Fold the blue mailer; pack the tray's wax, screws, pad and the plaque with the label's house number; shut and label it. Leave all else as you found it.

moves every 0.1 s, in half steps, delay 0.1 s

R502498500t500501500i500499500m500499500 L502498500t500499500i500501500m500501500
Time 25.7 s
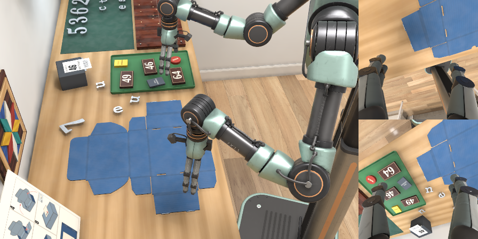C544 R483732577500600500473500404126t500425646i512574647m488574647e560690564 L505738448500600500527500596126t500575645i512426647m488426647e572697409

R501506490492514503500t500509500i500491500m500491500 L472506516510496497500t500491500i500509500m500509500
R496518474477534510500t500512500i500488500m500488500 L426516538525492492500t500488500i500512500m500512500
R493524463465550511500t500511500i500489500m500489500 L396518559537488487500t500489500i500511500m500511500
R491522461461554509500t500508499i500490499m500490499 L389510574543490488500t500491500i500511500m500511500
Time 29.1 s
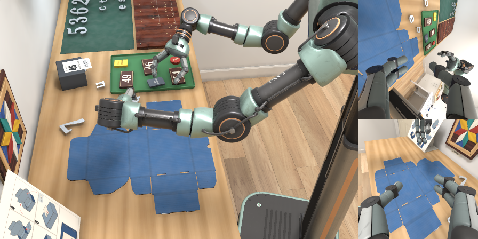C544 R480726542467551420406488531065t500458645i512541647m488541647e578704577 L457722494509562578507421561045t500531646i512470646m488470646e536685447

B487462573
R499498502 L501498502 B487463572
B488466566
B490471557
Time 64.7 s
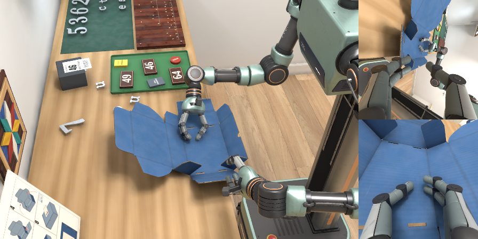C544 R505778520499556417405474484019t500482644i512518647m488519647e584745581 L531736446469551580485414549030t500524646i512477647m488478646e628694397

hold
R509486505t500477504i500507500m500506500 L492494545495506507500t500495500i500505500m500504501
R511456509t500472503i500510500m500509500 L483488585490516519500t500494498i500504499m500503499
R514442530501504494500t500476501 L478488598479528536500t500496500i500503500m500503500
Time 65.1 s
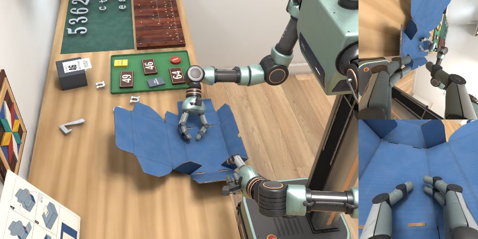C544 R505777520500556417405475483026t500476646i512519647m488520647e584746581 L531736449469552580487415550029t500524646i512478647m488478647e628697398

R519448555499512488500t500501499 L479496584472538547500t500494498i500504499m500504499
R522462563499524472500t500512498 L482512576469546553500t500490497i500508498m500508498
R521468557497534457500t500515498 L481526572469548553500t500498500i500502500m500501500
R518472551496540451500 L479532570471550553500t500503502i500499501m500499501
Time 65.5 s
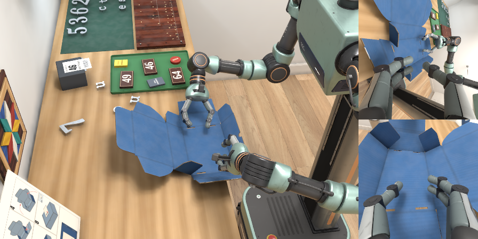C544 R509766530498557418401489495046t500465647i512528647m488527647e588747590 L526737469474558577532429563012t500514643i512485645m488485645e616727418

R518474551496542449500 L479534570471552553500t500506502
R526480552496542449500 L481534568473552553500
R532486550496542449500 L481536568473554553500
R538492547494542449500 L481540568473554551500
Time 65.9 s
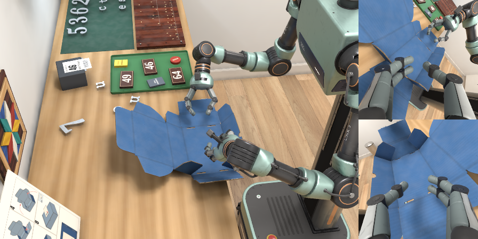C544 R512762539494557418404520521040t500470645i512528647m488528647e592747600 L521743481478563575570457557019t500519645i512482647m488482647e607739436

R541494545492542449500 L480540566476556549500
R542498548492544449500 L480542566476558549500
R542498548492544449500 L480544564478558550500
R541498545492542451500 L487554559480552544500
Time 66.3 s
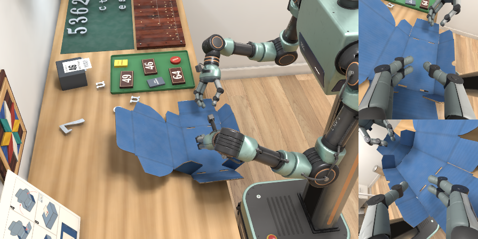C544 R520761549490557418428552545040t500471645i512528647m488528647e601745615 L517752494484569571596495527020t500519645i512482647m488482647e599745460

R543496544490542450500 L491568553483546536500
R541496543490542450500 L496590548491528523500
R541500541488542450500 L497602542
R538512533488542450500 L499590524
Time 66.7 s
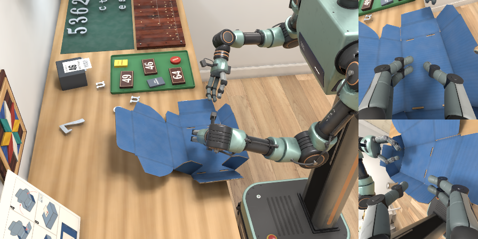C544 R528760559485557419466574558040t500471645i512528647m488528647e610736634 L514766506488573568598521496020t500519645i512482647m488482647e597745477

R536528519488540452500 L499558506
R533548506490530465500 L502530496
R531560498495518479500 L503520494
R519544496499508490500 Lt500503502
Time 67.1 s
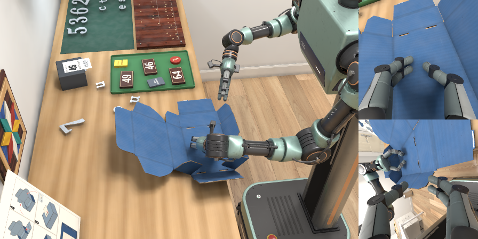C544 R536767564481555419509583555040t500471645i512528647m488528647e620729641 L514777510487572568597523495018t500517644i512482647m488481647e600746479

hold
R496502498 Lt500504503m500502500
Lt500505503
R497500494
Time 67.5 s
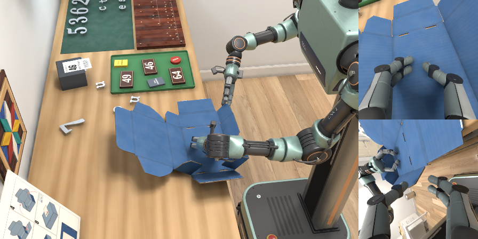C544 R538771564481556419513583554040t500471645i512528647m488528647e622730640 L514777509487572568597522495018t500516644i512482647m488481647e600746479

R500498480 Lt500506503m500503500
R503498462 Lt500507503
R504498450
R502494452 Lt500508503m500503499
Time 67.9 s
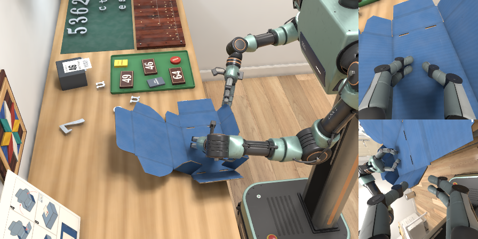C544 R538771560481556419512583554040t500471645i512528647m488528647e623733635 L514777509487572568597522495018t500517645i512482647m488481647e599746479

R484480470498492500500
R462466485494484501500 Lt500509503m500503499
R449460486492480501500
R453460474492480501500 Lt500510503
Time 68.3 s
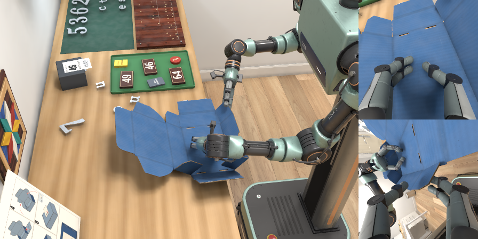C544 R535766553486554417508584553041t500471645i512529647m488528647e616740625 L514777509487572568597522495017t500517645i512482647m488482647e599746479

R465464457494480499500
R475468444492480499500
R488478438492480501500i500497500 Lt500510504
R498488435492480501500
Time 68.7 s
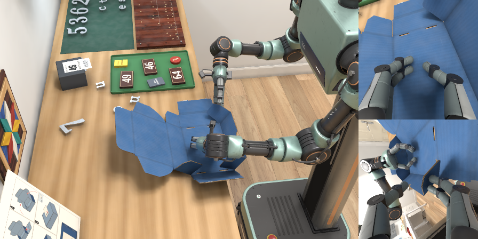C544 R529760544498549413501587549041t500471645i512530647m488528647e605746610 L514777509487572569597522495018t500518645i512482647m488483646e599746479

R512500437492482499500
R522510440490484499500i500500499 Lt500511504m500499500
R530524449490486499500i500501500
R533528460492486499500i500501500
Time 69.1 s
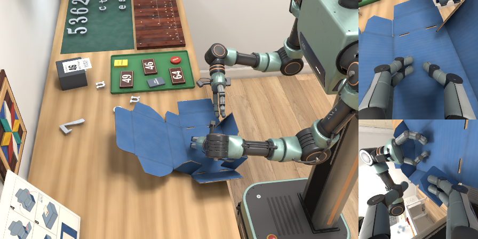C544 R532760532509543410495590543040t500471645i512527646m488528647e604749595 L514777509487572569598522495018t500518645i512482647m488483646e599746479

R523520477 L502522496t500512503
R507506495500498500500
R483486524506508501500
R465472552510516501500m500500499
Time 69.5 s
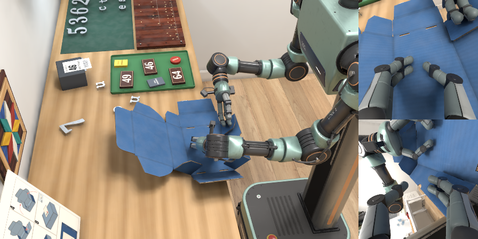C544 R536763528514541410493591540040t500471645i512528647m488527647e606749591 L514777509487572569597522495018t500518645i512482647m488482646e599746479

R467476574512522499500 Lt500512504
R472488583512524501500m500501500
R460498578509514509500
R437504567506502519500
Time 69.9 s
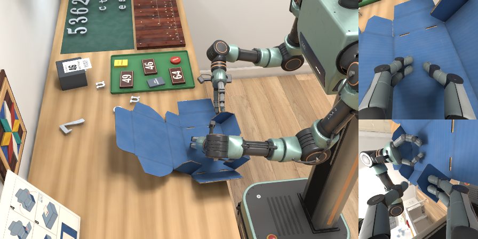C544 R530759542501548412499588548040t500471645i512528647m488527646e605747609 L514777509487572569598522495019t500518645i512482647m488482646e599746479

R411512549505494523500 L502522496496500500500t500513504
R399522532507492525500
R399524520507492525500
R399526520507494525500
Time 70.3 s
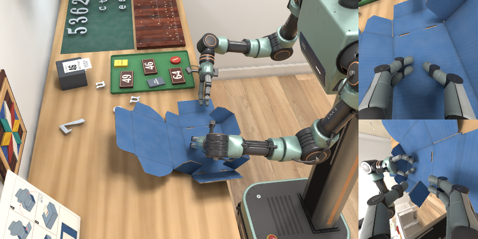C544 R514761553495551414485585551040t500471645i512528647m488528647e593743617 L514777509488572568598522495019t500518645i512482647m488482646e599746479

R397526519507494523500 Lt500512503
R399528516507494523500
R407536499507492523500
R418542482507494523500
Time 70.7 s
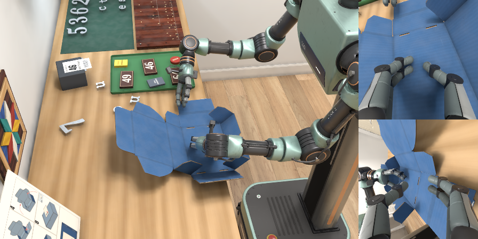C544 R493767557491553416469579553040t500471645i512528647m488528647e577741612 L514777509488572568598521495019t500519645i512482647m488482646e599746479

R448530479506496515500
hold
hold
Lt500511504
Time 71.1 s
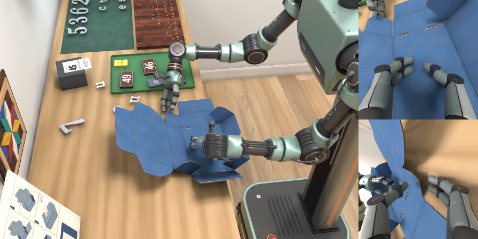C544 R482773554489555417458573554040t500471645i512528647m488528647e568738605 L514777509488572568598521495019t500519645i512482647m488482646e599746479

hold
Lt500511504
R498502498
R496502498 Lt500511504
hold
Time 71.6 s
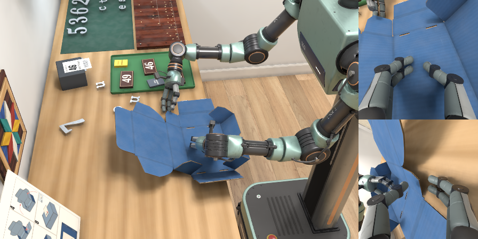C544 R482773554488555417459573554040t500471645i512528647m488528647e568738605 L514777509488572568598521495019t500519645i512482647m488482646e599746479

hold
R498500498 Lt500511504
hold
R499500490
R503500474
R505500456 Lt500510503
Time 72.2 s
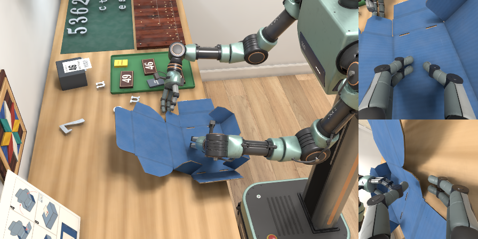C544 R482773553488555417459573555040t500471645i512528647m488528647e567738605 L514777509488572568598521495019t500518645i512482647m488482646e599746479

R506500450
R511492457498500500500
R521472478494500499500
R531456494492502499500
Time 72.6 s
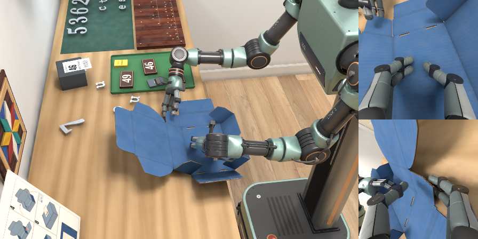C544 R484772544488554417459573554040t500471645i512528647m488528647e569740599 L514777509488572568598521495019t500518645i512482647m488482646e599746479

R535450490490502499500
R535452476488502499500
R529458461486502498500m500497499
R523470448486502498500
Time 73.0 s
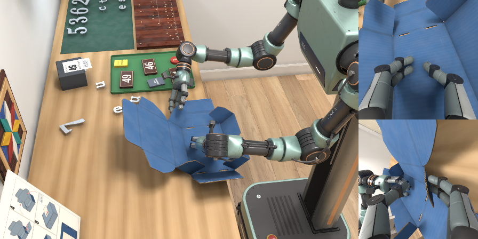C544 R491761540487547413460578548042t500471645i512528647m488531647e577743600 L514777509488572568598521495019t500518645i512482647m488482646e599746479

R516484439486500498500m500496499
R506498434488500499500m500496500
R498514435490502499500m500496500
R492526438492504499500i500499500m500499500
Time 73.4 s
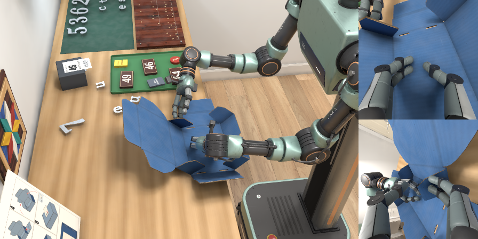C544 R494759530487541410461582542040t500471645i512529647m488527646e579745594 L514777509488572568598521495019t500518645i512482647m488482646e599746479

R484538448496506500500i500499500m500501500
R481536461498506500500
R489524478
R498502500500500500500
